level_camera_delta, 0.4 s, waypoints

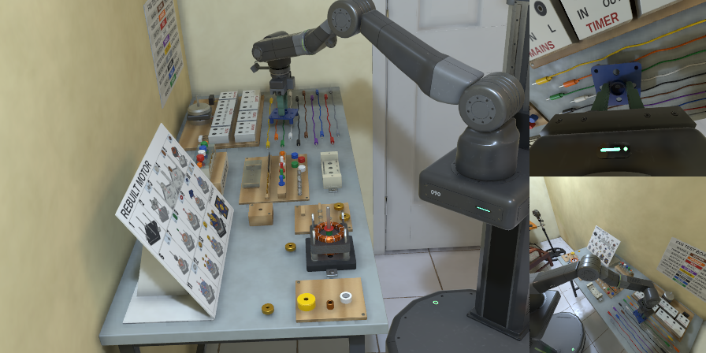R -8 770 1892, 0 100 0, 27 0 96, 30. Base. Camera 826, -4 47 88, 100 9 0

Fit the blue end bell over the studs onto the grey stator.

R507449440500498500491 B500500500
